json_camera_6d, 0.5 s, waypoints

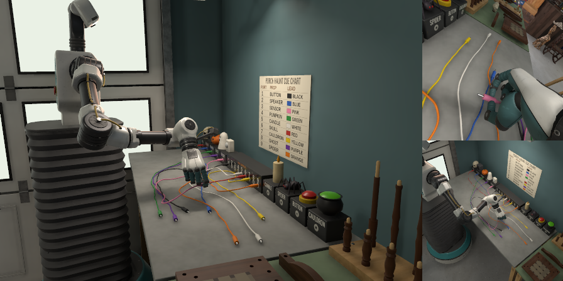R -31 164 1113, 16 97 21, 17 18 -97, 2, tips 17 31 106, 22 52 108, 7 45 63, -10 43 56, -22 42 51. Base. Camera 419, -2 -98 -19
{"arm": {"position": [-0.031, 0.164, 1.113], "rotation": [0.973, -0.186, 0.137, 0.171, 0.179, -0.969], "gripper": 0.002, "thumb": [0.017, 0.031, 0.106], "index": [0.022, 0.052, 0.108], "middle": [0.007, 0.045, 0.063], "ring": [-0.010, 0.043, 0.056], "little": [-0.022, 0.042, 0.051]}, "base": [0.000, 0.000, 0.000]}

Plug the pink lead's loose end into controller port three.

{"arm": {"position": [-0.035, 0.165, 1.107], "rotation": [0.973, -0.188, 0.136, 0.171, 0.182, -0.968], "gripper": 0.000, "thumb": [0.019, 0.033, 0.104], "index": [0.021, 0.045, 0.103], "middle": [0.007, 0.045, 0.063], "ring": [-0.010, 0.044, 0.055], "little": [-0.021, 0.042, 0.051]}, "base": [-0.043, -0.028, 0.131]}
